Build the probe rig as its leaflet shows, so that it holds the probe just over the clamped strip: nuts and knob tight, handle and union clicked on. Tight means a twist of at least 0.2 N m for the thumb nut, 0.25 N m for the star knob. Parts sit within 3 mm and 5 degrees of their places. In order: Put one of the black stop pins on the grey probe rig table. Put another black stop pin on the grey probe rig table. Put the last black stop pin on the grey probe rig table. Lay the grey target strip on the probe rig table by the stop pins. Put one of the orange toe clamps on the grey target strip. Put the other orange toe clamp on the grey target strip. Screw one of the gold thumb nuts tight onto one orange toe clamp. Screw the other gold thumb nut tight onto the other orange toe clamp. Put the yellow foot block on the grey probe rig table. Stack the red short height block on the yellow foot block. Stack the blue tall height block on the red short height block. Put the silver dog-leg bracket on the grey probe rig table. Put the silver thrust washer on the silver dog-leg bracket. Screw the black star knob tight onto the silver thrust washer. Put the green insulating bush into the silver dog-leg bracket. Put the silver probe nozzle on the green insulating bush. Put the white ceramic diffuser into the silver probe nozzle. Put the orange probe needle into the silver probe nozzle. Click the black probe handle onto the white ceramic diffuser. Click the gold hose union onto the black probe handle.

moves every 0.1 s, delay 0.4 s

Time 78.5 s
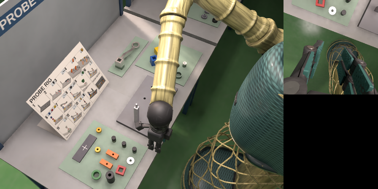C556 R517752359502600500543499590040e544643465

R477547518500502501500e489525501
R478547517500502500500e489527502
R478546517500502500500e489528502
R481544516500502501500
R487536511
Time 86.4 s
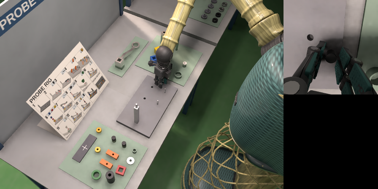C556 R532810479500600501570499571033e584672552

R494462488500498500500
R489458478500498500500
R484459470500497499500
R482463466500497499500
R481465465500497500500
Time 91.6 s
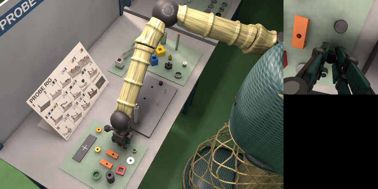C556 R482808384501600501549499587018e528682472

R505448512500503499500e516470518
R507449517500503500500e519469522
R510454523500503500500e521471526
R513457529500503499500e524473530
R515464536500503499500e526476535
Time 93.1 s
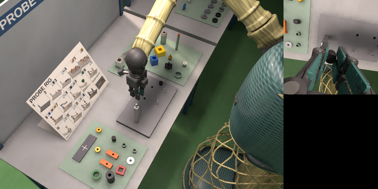C556 R499757425501600500560500580018e561647515

R518529541501502500500
R517532538501502500500
R516535536500503500500
R514538534500503500500
R513541530501503500500
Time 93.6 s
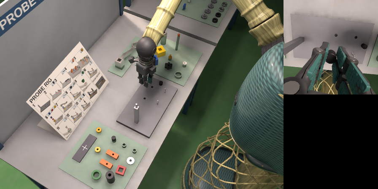C556 R509768450501600500564500576018e574652533

R510543523501503500500
R507544516
R503536509500501500500
R501525503500501500500
R501513500
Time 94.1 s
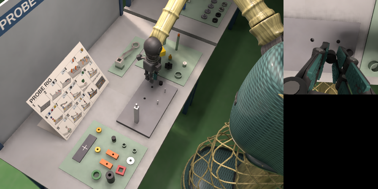C556 R517788469501600500568499573018e581662545

hold
hold
hold
hold
R500504499
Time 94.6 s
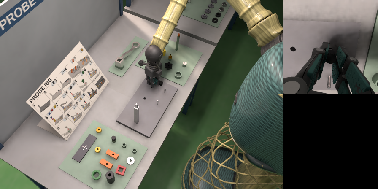C556 R519805474501600500570499572018e578671547

R500508498501501501500
R500513498
R500514499
R500510500
hold
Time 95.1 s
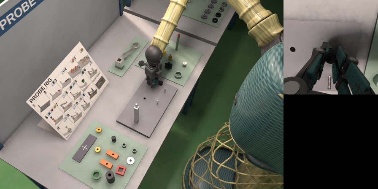C556 R519806474501600500570499572018e578671546

hold
hold
hold
R500500500500500500514
hold
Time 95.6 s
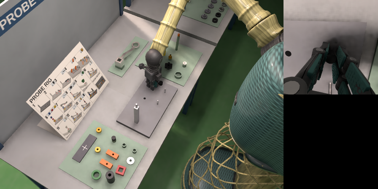C556 R519811474500600501570499571018e575674545

hold
hold
R500497499
R500485499
R500471499
R497458495
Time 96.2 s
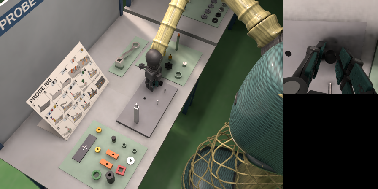C556 R519811474500600501570499571033e575674545

R494452489
R490451483
R486454477500500499503
R483458472500500499503
R481462468
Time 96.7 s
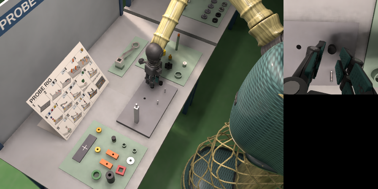C556 R518797473500600501570499571033e579667546

R478466464
R476470462
R475475460
R474479458499499500503
R473484457
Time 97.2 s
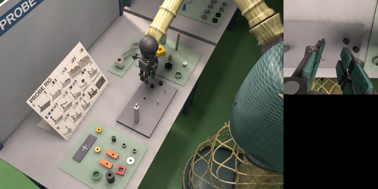C556 R510774459501600501570499571036e578655538

R473488456
R473493455
R472497454
R472503455e471506459
R472509456e471509458
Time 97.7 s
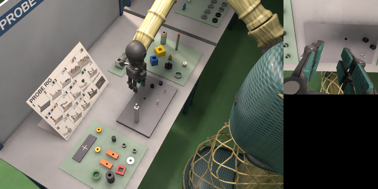C556 R496762436501600501570499572039e565650522

R473516457
R475522459
R478531464
R480538469
R484544475
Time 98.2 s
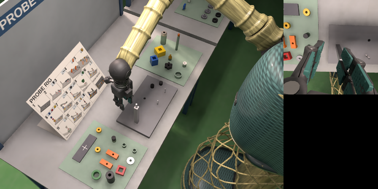C556 R480764410502600501570498572039e546655496

R488548481e482529476
R492549488e485529481
R495547493e488528487
R498539497e491524492
R499528500e495516496
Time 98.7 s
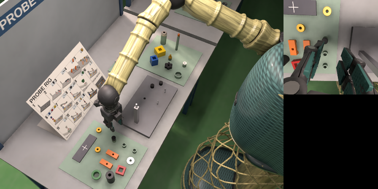C556 R471782395502600501570498572039e535668482

R500515501e498508499
R501505501e499502499
hold
hold
R500507500
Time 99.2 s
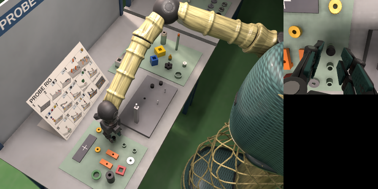C556 R469802391501600500570499572039e529681475

R500513500500501500500
R500516500
R500514500
R500509500
hold
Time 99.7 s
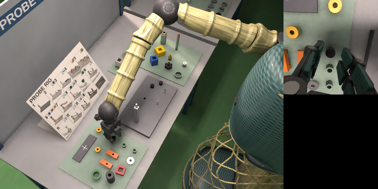C556 R469806392501600500570499571039e528683474

hold
R501499500500500500469
hold
hold
hold
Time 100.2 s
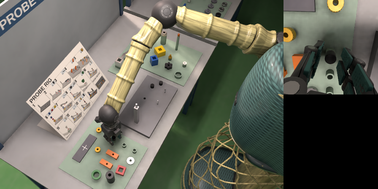C556 R469810392501600500570499571039e528686474

R500498500
R500490500
R500479500
R501466501
R502457502e509473508
R504451504e511469509
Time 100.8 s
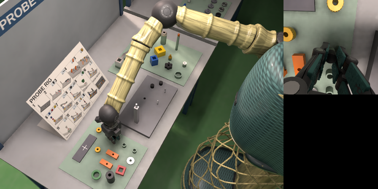C556 R469809392501600500570499571018e528685474

R506449508e514468514
R508449513e516469519
R511451517e518470522
R514454522e521470525
R517457526e523472529
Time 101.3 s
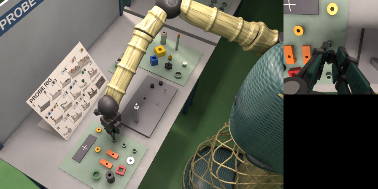C556 R470791393500600500570500571018e532674478

R520463531e525476533
R522468536e528477535
R525476540e529482538
R527484543e530486540
R528494544e530492540
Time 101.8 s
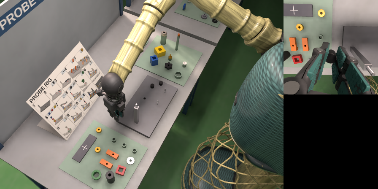C556 R476766403500600500570500571018e542657490

R528503544e529496538
R527513543e526501536
R526521541e522506533
R523529537e517511529
R520535533e512514524
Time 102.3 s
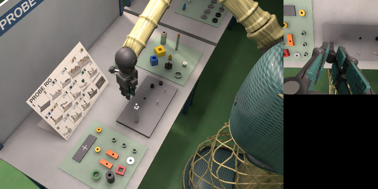C556 R489754424500600500570500571018e558648511

R517541527e506517519
R515545522e500520514
R511548517e495522510
R508550512e490523505
R505549507e487524501
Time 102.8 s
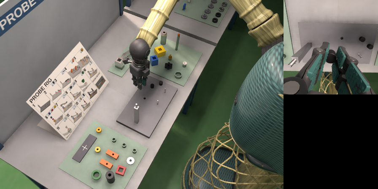C556 R502767445501600500570499571018e569652528

R503545504e486523498
R502536502e487519496
R501525500
R500513500
hold
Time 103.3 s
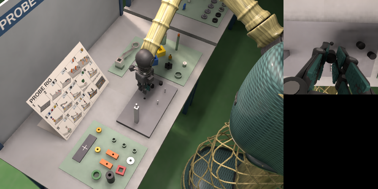C556 R508795454501600500570499571018e564667532

hold
hold
R501503499
R501506499500499501500
R501508499
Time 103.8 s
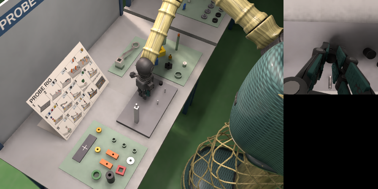C556 R508805454501600500570499571018e561671531

R500508500
R500509500
R500509499
R500506499
hold
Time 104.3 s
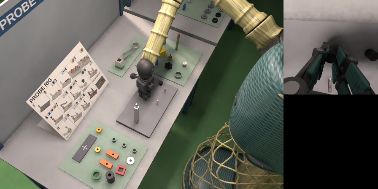C556 R508807454500600500570500572018e560672531

hold
hold
hold
R500501500500500500515
hold
hold
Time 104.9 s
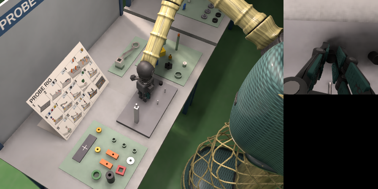C556 R508810454500600500570500572018e559674530

hold
R500492499500501500500
R500478499500502500500
R499464498500506500500
R497454496500510499500
R492450492500513499503
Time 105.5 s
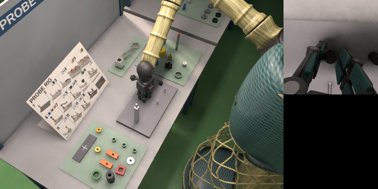C556 R508811454500600500570500572033e559674530

R486451487500514500500
R479456481501514500507
R474461476501514499500
R470469471500514499505
R466476468500514500500
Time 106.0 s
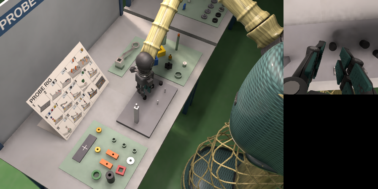C556 R507792452500600500579500561033e565663531

R464484466500514500505
R463490464500514500500
R462496463500514500505
R462501463500514501500e473506459
R462506464500514501505e474509458
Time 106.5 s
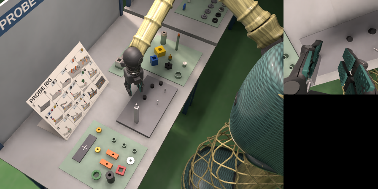C556 R492772439501600501592499539046e560654518

R462508464500514501500e474513457
R462512464499514501500e475518459
R462516465499514501500
R463520466500514501500
R465522466500514501500
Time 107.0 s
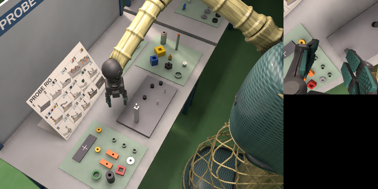C556 R472771420501600501599498513061e545657497

R466525467500514501500
R466528469500514501500
R468532471500514501500
R470537473500514501500e487539457
R475540477500514502500
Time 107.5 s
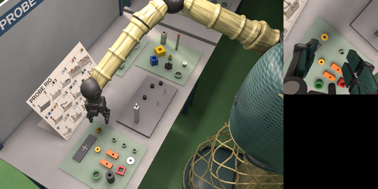C556 R452779400502600500599498487061e532670474

R480543482501513502500
R487540490501511502500
R493533495500507501500
R498520500500504501500
R500509501
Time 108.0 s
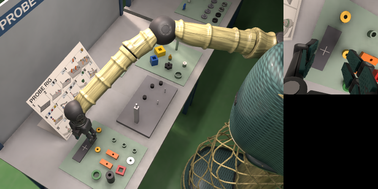C556 R436797385502600499592497461061e524691451

hold
hold
R501505500500499501500
R501509499500499502500
R501511499
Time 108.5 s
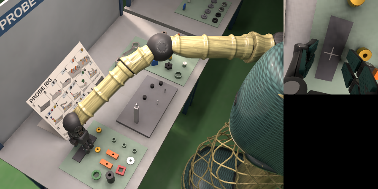C556 R433811382502600500587498450061e523704444

R501509499
hold
R500502500
R500500500500500500470
hold
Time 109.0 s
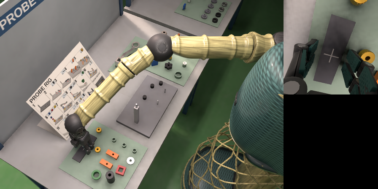C556 R433814381500600500587500451061e523705444

hold
hold
R501498501
R502486502
R504470503e502473508
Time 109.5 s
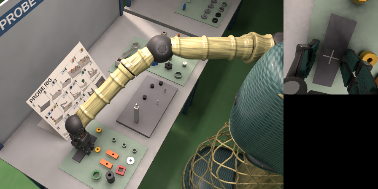C556 R433815381500600500587500451047e523706444

R510457509e504459516
R517451515e507452526
R523452520e510450532
R526455523e513451534
R529459525e515455535
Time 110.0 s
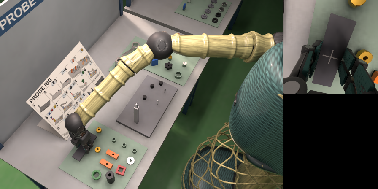C556 R434810382500600500587500451045e523701446

R531461527e517457535
R533464528e520459535
R534466529e522461535
R535469530e523465535
R535470531e525466535
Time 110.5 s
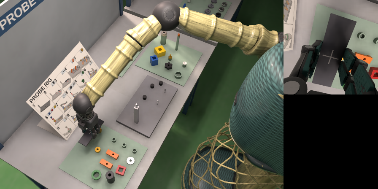C556 R447785394499600500587501451045e531670466

R536473532e527469534
R537475533e528471534
R539478534e530473534
R539480534e531476534
R540485534500500498500e531480533
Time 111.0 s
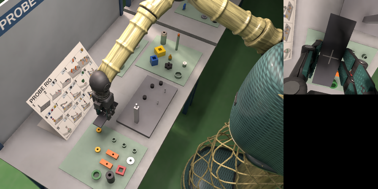C556 R463771408499600500587501451045e541654481

R540488535
R541492535
R541497536
R540504535
R539511534e527495527
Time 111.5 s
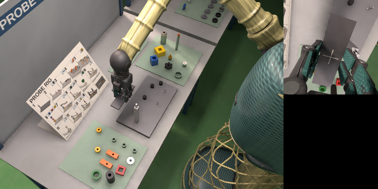C556 R484760426499600499587500451045e557640499

R537520532
R534527529
R528535524
R522541520
R517547515
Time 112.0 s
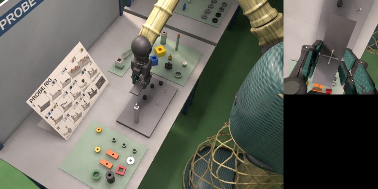C556 R505761445500600499587500451045e573635517

R513548510e481519497
R508547506e477518492
R504544503
R502536501
R501525500
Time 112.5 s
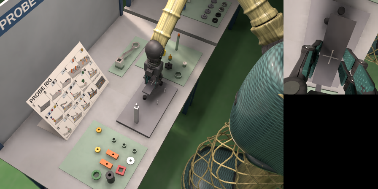C556 R519782457501600499587499451045e575641524

R501512500
hold
hold
R501504500
R501511500500500501500
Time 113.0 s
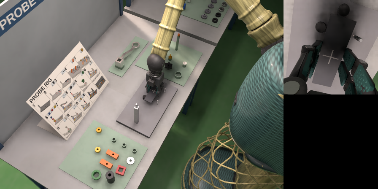C556 R521804459501600499587499451045e563651521

R501513500
R500511500
R500507500
R500504500
R500502500
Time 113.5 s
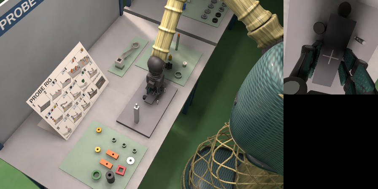C556 R521808460500600499587500451045e561653520

R500500500
hold
hold
R500501500501500500513
hold
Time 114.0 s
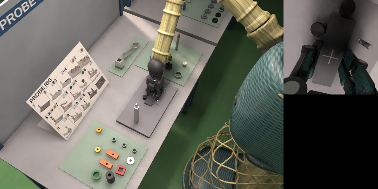C556 R521812460500600499587500451045e559655519

R500501500500500500500
hold
R500492500500499500500
R500478499500496500500
R498464496500492500500
R497453493500488500500
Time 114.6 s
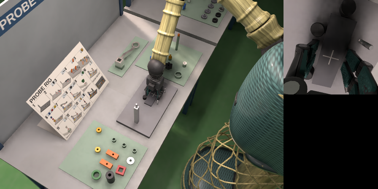C556 R521812460500600500587500451058e559656519

R494449489500485500500
R490450484500484500500
R487453478500485499496
R484455473500485499500e505486492
R481460469500484500496
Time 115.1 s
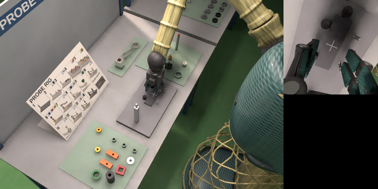C556 R520792457499600500594501467058e569646523

R479464465500484500500
R477469462500485499497
R475475459500485499500
R473480456500484500500
R473485454500484500500e475505470
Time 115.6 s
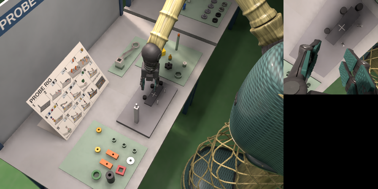C556 R512771445499600500600501492050e572639520

R473490454500485500495e474507468
R472494454499485500500e472511468
R472500454499485501500
R472505455500485501500
R473511455500485501500
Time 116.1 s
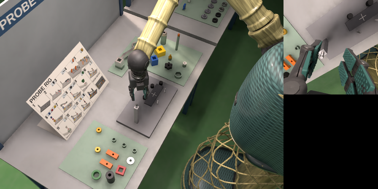C556 R498760422501600500598499521044e561640507

R473516456500484500500
R475523458499484500497
R476528461499485501500e475530465
R478534465500485501500e478531466
R481539469500485501500e479535469
